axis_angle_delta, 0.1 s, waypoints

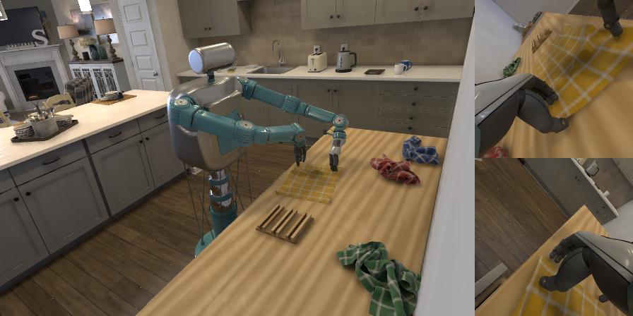R 430 179 883, 1 -7 -100, -13 99 -7, 43, tips 15 18 124, 21 76 125, 4 76 125. L 611 204 880, 8 1 -100, -13 99 0, 43, tips 15 -18 124, 21 -76 126, 4 -76 125. Base. Camera 1045 -1140 1616, -56 71 -43, 81 57 -11

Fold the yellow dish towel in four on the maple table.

right position: 0.0 0.0 -0.6; rotation: 0.89 0.45 -0.11 0.3; gripper: 4.3; thumb: 0.0 0.0 0.1; index: 0.0 0.0 0.0; middle: 0.0 0.0 0.0
left position: 0.0 0.0 -0.6; rotation: 0.13 -0.99 -0.01 0.4; gripper: 4.3; thumb: 0.0 0.0 0.0; index: 0.0 -0.1 0.0; middle: 0.0 0.1 0.1
